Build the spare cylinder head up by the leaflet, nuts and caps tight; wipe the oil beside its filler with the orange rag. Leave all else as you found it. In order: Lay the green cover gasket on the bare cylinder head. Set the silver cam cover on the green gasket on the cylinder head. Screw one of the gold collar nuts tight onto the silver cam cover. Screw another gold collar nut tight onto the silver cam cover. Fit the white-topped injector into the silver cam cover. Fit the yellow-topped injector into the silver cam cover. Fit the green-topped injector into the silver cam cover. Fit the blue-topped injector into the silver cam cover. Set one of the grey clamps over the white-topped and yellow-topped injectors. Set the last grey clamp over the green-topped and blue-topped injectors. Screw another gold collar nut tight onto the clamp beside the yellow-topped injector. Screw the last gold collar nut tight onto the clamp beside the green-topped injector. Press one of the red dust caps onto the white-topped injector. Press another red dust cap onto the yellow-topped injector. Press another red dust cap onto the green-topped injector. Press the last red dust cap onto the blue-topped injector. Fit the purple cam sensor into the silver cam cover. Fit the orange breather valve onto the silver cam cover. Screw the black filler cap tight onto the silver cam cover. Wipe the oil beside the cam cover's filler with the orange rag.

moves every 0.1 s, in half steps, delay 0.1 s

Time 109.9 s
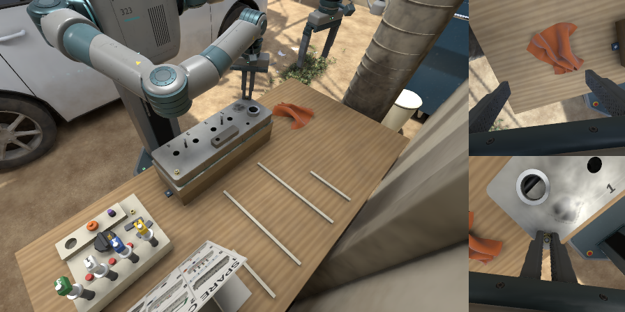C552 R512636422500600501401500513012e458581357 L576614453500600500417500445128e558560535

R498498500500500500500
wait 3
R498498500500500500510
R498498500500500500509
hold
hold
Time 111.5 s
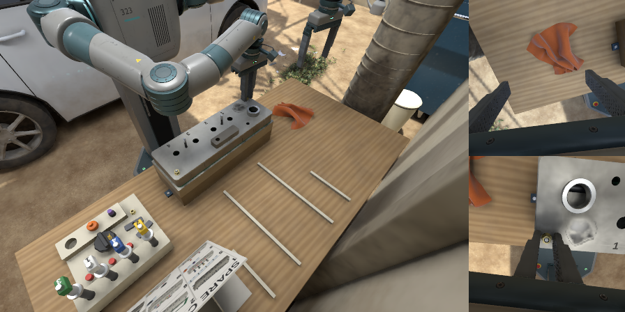C552 R512636422499600500438500421021e458579357 L576614453500600500417500445128e558560535

R498498500500356498500
R498496500500356498500
R498496500500356500500
R498496500500356500500
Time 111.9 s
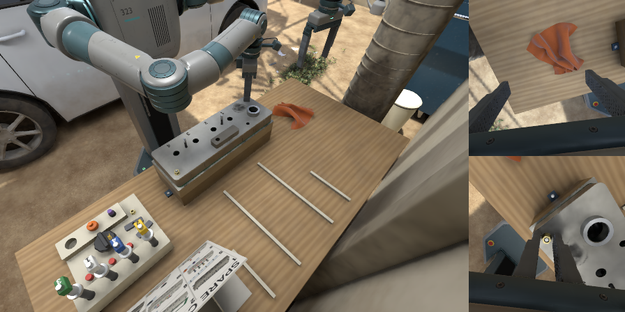C552 R512636422500600500514500401021e458577357 L576614453500600500417500445128e558561535

R496498502500358500500
R496498502502358500500
R496498500502356500500e500486498
R498498500502356500500
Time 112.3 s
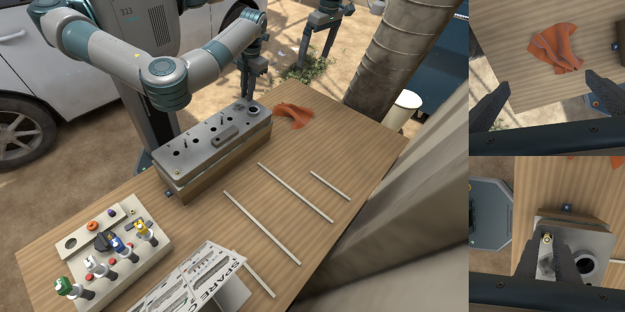C552 R512636422499600500581501442021e458576357 L576614453500600500417500445128e558561535

R498498500500356500500
R498498500500356500500
R496498500500356500500
R496498500502356500500
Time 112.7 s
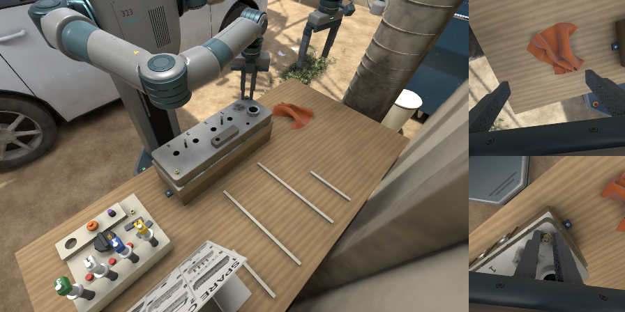C552 R512636422499600500598501518021e458574357 L576614453500600500417500445128e558561535

R496498500502358500500
R498498500502358498500e500494500
R498498502502358498500
R498498500500356498500
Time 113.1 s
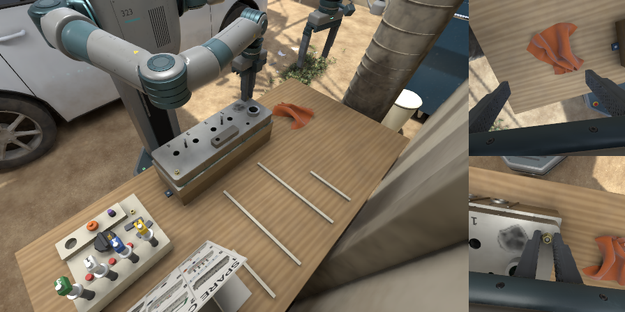C552 R512636422500600500555500583021e458574357 L576614453500600500417500445128e558561535

R496498502500356500500
R498498500500356500500
R498498500502372500500
R498498500502414500500
